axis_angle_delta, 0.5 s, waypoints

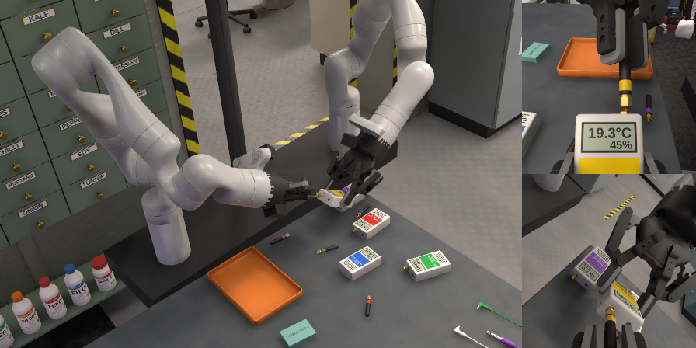R 410 -165 142, 0 82 -58, 76 38 53, 19. L 423 -67 95, 0 -82 -57, -100 0 0, 44. Camera 1182 -837 971, -65 47 -60, 65 76 -10

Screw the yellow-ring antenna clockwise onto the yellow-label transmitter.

right position: 0.0 0.0 0.1; rotation: 0.00 -0.82 0.58 39.3
left position: 0.0 0.0 0.0; gripper: 3.4
